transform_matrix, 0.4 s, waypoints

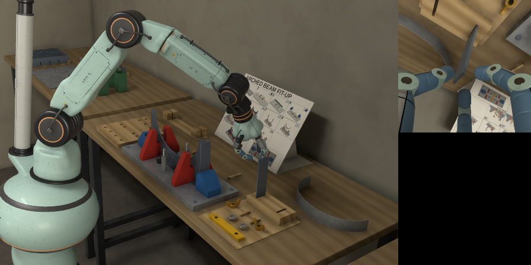R 476 -365 1055, 42 -3 -91, 0 100 -3, 30, tips 0 -23 146, 20 11 146, -20 11 147. Base. Camera -456 -1352 1706, 53 75 -40, 82 -57 4
matrix: -0.907 0.004 0.422 0.476 -0.009 1.000 -0.030 -0.365 -0.422 -0.031 -0.906 1.055; gripper: 0.030; thumb: 0.000 -0.023 0.146; index: 0.020 0.011 0.146; middle: -0.020 0.011 0.147
base: 0.000 0.000 0.000

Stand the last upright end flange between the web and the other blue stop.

matrix: -0.907 0.005 0.422 0.490 -0.003 1.000 -0.019 -0.366 -0.422 -0.019 -0.907 1.024; index: 0.020 0.012 0.146
